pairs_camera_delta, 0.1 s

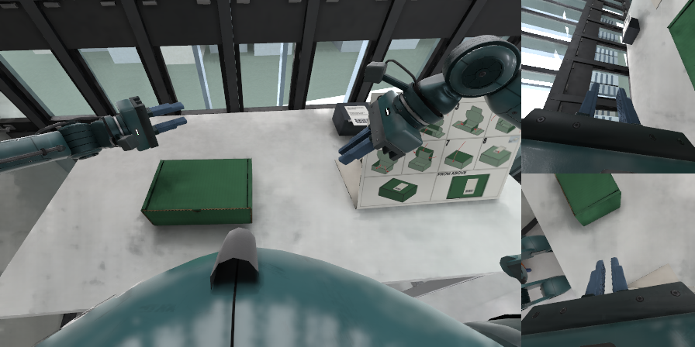R 172 -38 418, -48 46 75, 23 -76 61, 12. L -203 -149 523, 79 -40 46, -8 68 73, 30. Base. Head -5 50. Camera 511, 0 -64 -77

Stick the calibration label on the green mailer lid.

R: position x=+0 y=+0 z=+0 | L: position x=+0 y=+0 z=+0 | base forward=+0 left=-33 turn_left=-0.3
